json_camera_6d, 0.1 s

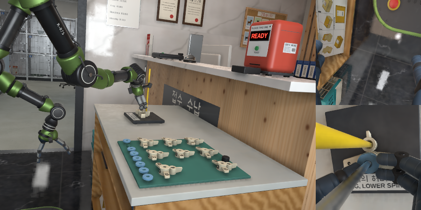R -89 14 1387, 20 87 44, 36 36 -86, 17, tips 0 -17 129, 12 18 131, -12 17 130. L -534 260 1293, 13 94 31, -89 24 -38, 126, tips 0 75 145, 12 -74 147, -12 -74 147. Base. Camera 1118, 9 -97 -21
{"right": {"position": [-0.089, 0.014, 1.387], "rotation": [0.911, -0.330, 0.247, 0.362, 0.356, -0.861], "gripper": 0.017, "thumb": [0.000, -0.017, 0.129], "index": [0.012, 0.018, 0.131], "middle": [-0.012, 0.017, 0.130]}, "left": {"position": [-0.534, 0.260, 1.293], "rotation": [0.432, 0.226, -0.873, -0.893, 0.244, -0.378], "gripper": 0.126, "thumb": [0.000, 0.075, 0.145], "index": [0.012, -0.074, 0.147], "middle": [-0.012, -0.074, 0.147]}, "base": [0.000, 0.000, 0.000]}

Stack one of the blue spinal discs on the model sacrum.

{"right": {"position": [-0.089, 0.023, 1.389], "rotation": [0.911, -0.331, 0.246, 0.362, 0.358, -0.861], "gripper": 0.014, "thumb": [0.000, -0.016, 0.129], "index": [0.012, 0.017, 0.131], "middle": [-0.012, 0.015, 0.130]}, "left": {"position": [-0.534, 0.260, 1.293], "rotation": [0.432, 0.227, -0.873, -0.893, 0.244, -0.378], "gripper": 0.126, "thumb": [0.000, 0.075, 0.145], "index": [0.012, -0.074, 0.147], "middle": [-0.012, -0.074, 0.147]}, "base": [0.000, 0.000, 0.000]}
